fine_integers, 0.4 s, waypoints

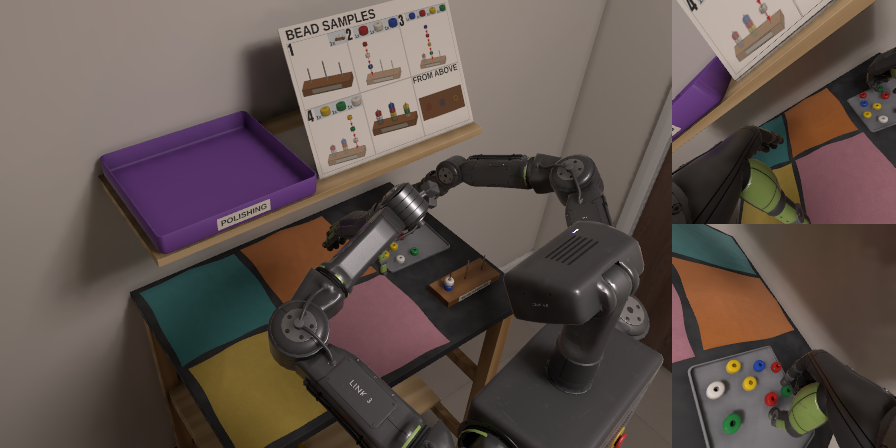R 619 -370 46, -1 0 -100, 94 34 0, 20, tips 15 22 124, 15 71 126, 7 43 74, -10 40 66, -21 39 59. L 488 -62 234, 0 0 -100, -100 0 0, 96, tips 15 12 123, 21 -106 124, 4 -106 125, -13 -107 122, -28 -104 102. Base. Camera -127 656 1119, 53 -55 -65, -71 -70 2
61886,-36980,4596,-18061,-25620,-4,1971,1489,2239,12447,1538,7117,12570,652,4303,7359,-974,4043,6609,-2102,3931,5921,48814,-6154,23403,22218,-22210,-31,9600,1502,1196,12309,2112,-10565,12424,394,-10618,12530,-1257,-10691,12154,-2817,-10438,10221,0,0,0

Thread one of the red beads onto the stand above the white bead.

61814,-36969,2135,-18078,-25612,-13,1967,1484,2250,12447,1534,7088,12565,636,4300,7341,-982,4017,6558,-2144,3927,5850,48821,-6184,23359,22207,-22220,-15,9600,1502,1196,12309,2112,-10565,12424,394,-10618,12530,-1257,-10691,12154,-2817,-10438,10221,0,0,1
